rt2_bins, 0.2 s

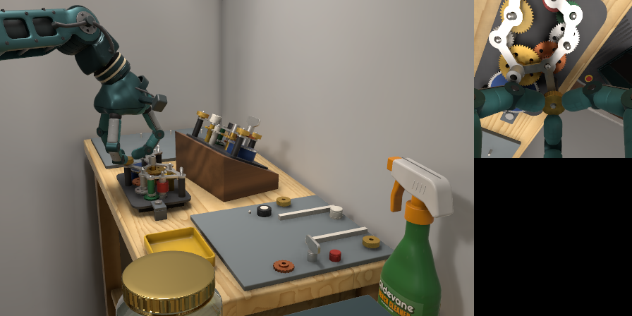R 267 200 66, 0 0 -100, -93 -38 0, 19, tips 0 -18 136, 16 9 137, -15 9 137. Base. Camera 458 -701 379, 1 95 -32, 100 -1 1

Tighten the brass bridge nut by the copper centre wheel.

0 129 128 128 129 128 46 248 128 129 127 126 127 127 129 128 127 128 128 128
